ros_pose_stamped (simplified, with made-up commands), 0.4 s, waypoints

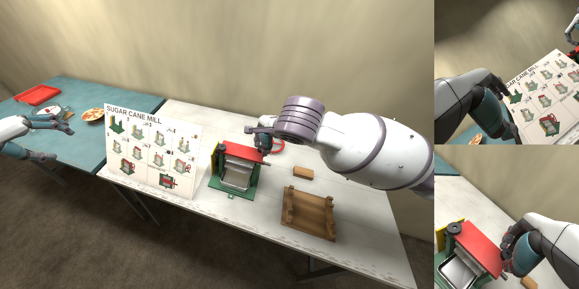R 574 -156 204, 2 2 -100, 99 -10 2, 21, tips 12 35 152, 35 73 154, 9 79 155. L 539 501 262, 45 -29 -85, -72 45 -53, 71, tips 21 -12 153, 34 -104 155, 9 -104 154. Base. Head 0 48. Camera 174 1 658, 67 0 -74, 0 -100 0
right_pose: {position: {x: 0.5744, y: -0.1565, z: 0.2045}, orientation: {x: 0.742, y: 0.671, z: 0.013, w: 0.001}}
right_gripper: {position: 0.0209}
right_thumb: {thumb_x: 0.0122, thumb_y: 0.0348, thumb_z: 0.1522}
right_index: {index_x: 0.0353, index_y: 0.0729, index_z: 0.1536}
right_middle: {middle_x: 0.0091, middle_y: 0.0793, middle_z: 0.1550}
left_pose: {position: {x: 0.5390, y: 0.5013, z: 0.2623}, orientation: {x: -0.464, y: 0.841, z: -0.243, w: 0.132}}
left_gripper: {position: 0.0711}
left_thumb: {thumb_x: 0.0212, thumb_y: -0.0122, thumb_z: 0.1535}
left_index: {index_x: 0.0336, index_y: -0.1036, index_z: 0.1547}
left_middle: {middle_x: 0.0090, middle_y: -0.1038, middle_z: 0.1542}
base: {forward: 0.0000, left: 0.0000, turn_left: 0.000}
head: {pan: 0.000, tilt: 0.835}

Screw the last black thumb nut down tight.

right_pose: {position: {x: 0.5746, y: -0.1594, z: 0.2151}, orientation: {x: 0.744, y: 0.668, z: 0.009, w: 0.000}}
right_gripper: {position: 0.0362}
right_thumb: {thumb_x: 0.0192, thumb_y: 0.0271, thumb_z: 0.1527}
right_index: {index_x: 0.0355, index_y: 0.0867, index_z: 0.1538}
right_middle: {middle_x: 0.0091, middle_y: 0.0881, middle_z: 0.1545}
left_pose: {position: {x: 0.5390, y: 0.5003, z: 0.2627}, orientation: {x: -0.464, y: 0.842, z: -0.243, w: 0.132}}
left_gripper: {position: 0.0713}
left_thumb: {thumb_x: 0.0214, thumb_y: -0.0117, thumb_z: 0.1535}
left_index: {index_x: 0.0336, index_y: -0.1041, index_z: 0.1547}
left_middle: {middle_x: 0.0090, middle_y: -0.1036, middle_z: 0.1542}
